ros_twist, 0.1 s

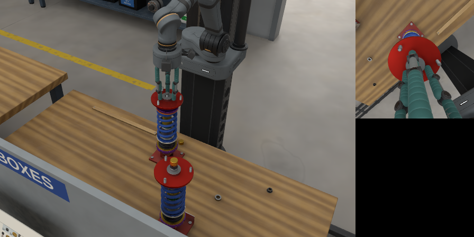R 477 98 347, 0 1 -100, -3 -100 -1, 43. Base. Camera 1411 663 1159, -67 -37 -65, -50 87 2

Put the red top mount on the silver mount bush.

twist: {linear: {x: -0.002, y: -0.002, z: -0.049}, angular: {x: 0.00, y: 0.00, z: 0.00}}
gripper: {position: 0.037}
cmd_vel: {linear: {x: 0.000, y: 0.000}, angular: {z: 0.00}}
